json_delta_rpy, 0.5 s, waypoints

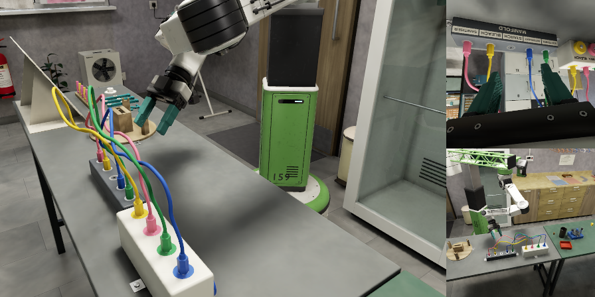R 449 -393 973, 62 -40 -68, 47 88 -9, 60. Base. Camera 1255 -166 1300, -90 -6 -43, -6 100 0

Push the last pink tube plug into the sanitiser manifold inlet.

{"arm": {"position": {"x": 3.5, "y": 13.1, "z": 5.7}, "rotation": {"roll": -0.5, "pitch": -0.1, "yaw": 4.2}}}
